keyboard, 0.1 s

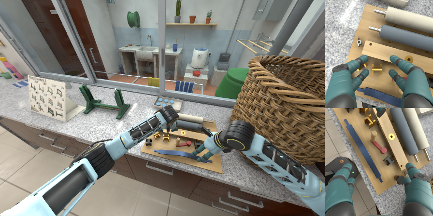R 195 471 277, -15 91 38, 65 -20 74, 112, tips 19 -66 131, 19 66 131, -19 66 131, -19 -66 131. L 29 519 428, 0 90 44, 100 -1 0, 45, tips 19 31 131, 19 -31 131, -19 -31 131, -19 31 131. Base. Camera 629, 0 65 76, 100 0 0

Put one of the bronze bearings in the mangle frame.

-
